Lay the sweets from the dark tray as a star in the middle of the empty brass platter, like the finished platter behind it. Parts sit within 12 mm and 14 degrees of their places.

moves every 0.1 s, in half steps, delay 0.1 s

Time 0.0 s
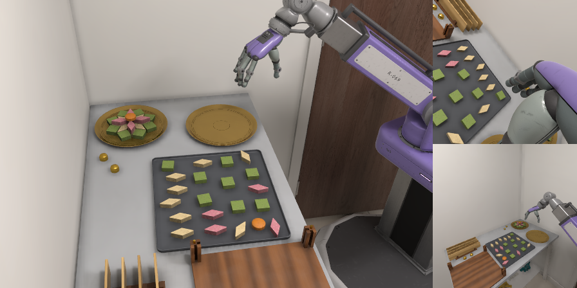C538 R529658527500600500413500451093t515490622i521603619m504605623r487605619l472601598e573621542

hold
R500496500
R500486500e500486498
R502472500e500474500
R502460502e500460500
R502450502e500452500
R500440500e498442500
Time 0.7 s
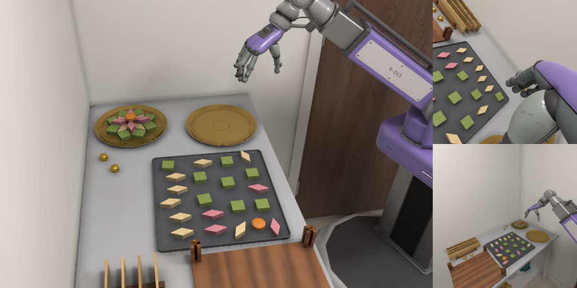C538 R529652527500600500413500451093t515490622i521603619m504605623r487605619l472601598e573614542

R500438500e498440500
R500446500e500446498
R502454500e500454500
R502452500e500452500
R500450500e498450500
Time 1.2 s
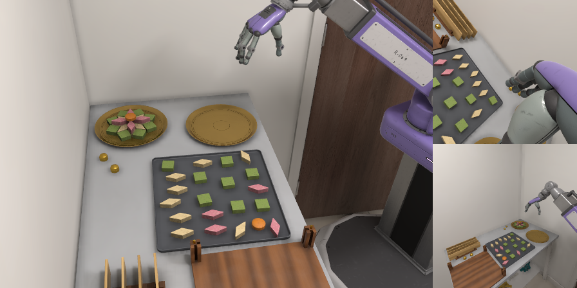C538 R529638527500600500413500451093t515490622i521603619m504605623r487605619l472601598e573601542

R500448502e498450500
R500452502e500452500
R502452500e500454500
R502452500e500452500
R500450500e500452500
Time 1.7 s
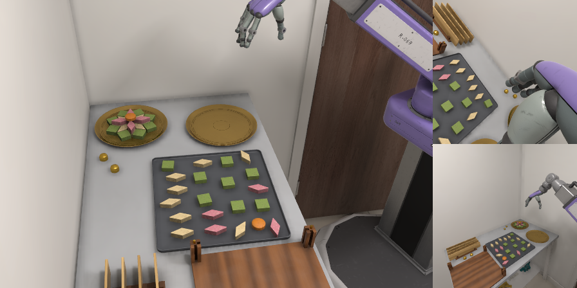C538 R529626527500600500413500451093t515490622i521603619m504605623r487605619l472601598e573588542

R500462502e498462500
R500466500e500466500
R502470500e502468500
R502476500e502476500
hold
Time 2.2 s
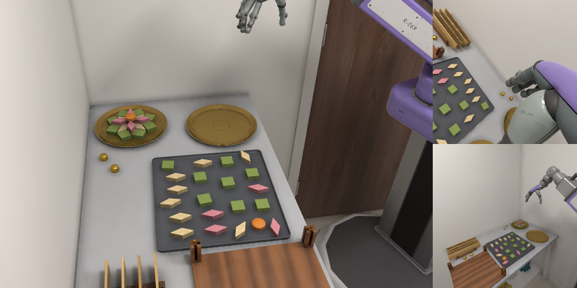C538 R529617527500600500413500451093t515490622i521603619m504605623r487605619l472601598e573580542

hold
hold
Rm500499500
Ri498500500m500485501r500493502l500498501
Ri496500500m500461494r500464501l501481507
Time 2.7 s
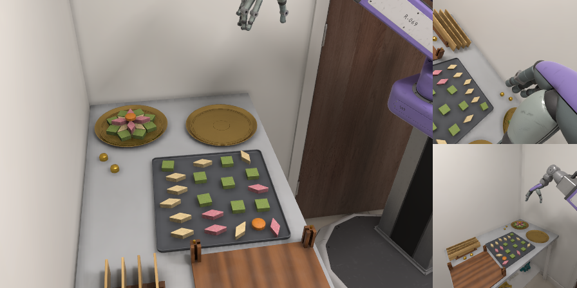C538 R529616527500600500413500451093t515490622i521603619m504602623r487604620l472601599e573580542

Ri495500500m501442477r501442485l504457503
Rm502449466r503439464l509440482
Rm502470470r504461462l509451468
Ri499500500r503484472l507474470
Rm501497493r501497489l503492483
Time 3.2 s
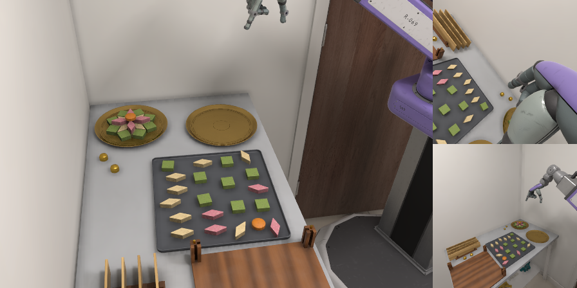C538 R529616527500600500413500451065t515490622i516603619m506537589r491533584l480534577e573580542

Rr500499494
R499506492500502500500t500504500i500497501
R498520478500506500500t500508500i500494502
R496536459500510500500t500510500i500491503
R493552445500514500500t500511500i499490503
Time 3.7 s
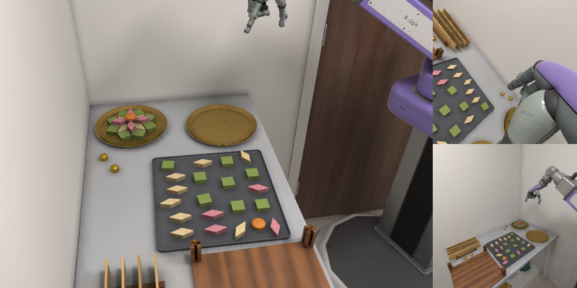C538 R529620523500600500411500454055t515497622i516598620m506537587r491532579l481532571e573583538

R490564433500516500500t500511500i499489502
R491572425500518500500t500511500i500489502
R491576421500518502500t500510500i500489501
R491580423500518502500t500507500i500490501
R491584425500518502500t500506500i500490500
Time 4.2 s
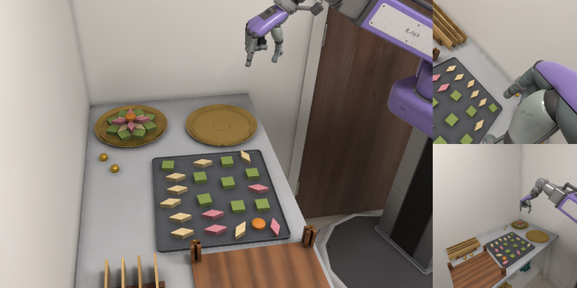C538 R526638504500600501405500468031t515512622i515581623m507537587r491532579l481532571e574598521

R491584427498518500500t500504500i500496500
R491584429498518500500t500505500i500496500
R490588431500518500500t500507500i500499500
R492590433500516502500t500499500i500497500l501500500
R494590437500516502500t501509498i501484498m500499498r500499497l501500498
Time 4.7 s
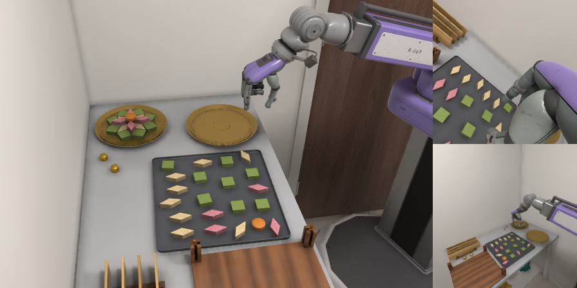C538 R524660486500600500401500483020t515520622i515574623m507537587r491532579l482532571e573616503

R494590439500516502500t500499500i500498500m500499500r500499499l501500500
R491592441500514500500t500503500m500500501
R493594443498514500500
R493596447498514500500
R495596447500514500500
